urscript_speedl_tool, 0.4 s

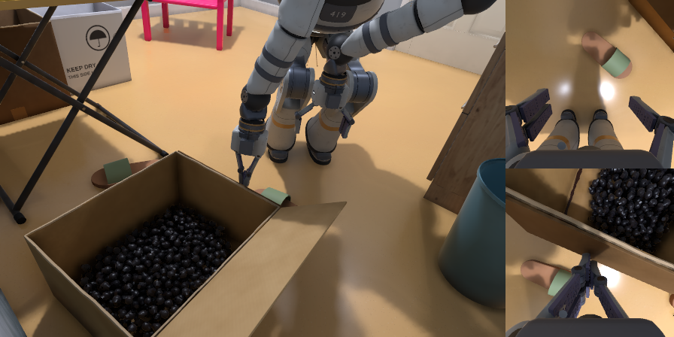R 26 542 653, -4 98 -18, -98 -1 21, 0. L 230 452 783, 0 100 0, -100 0 -5, 120. Camera 707, 5 60 80, 100 -9 0

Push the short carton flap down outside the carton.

speedl(in_tool([0.014, 0.007, 0.010, 0.00, 0.00, 0.00]), a=5) # right
rq_move(255) # right
speedl(in_tool([0.000, 0.000, 0.000, 0.00, 0.00, 0.00]), a=5) # left
rq_move(0) # left
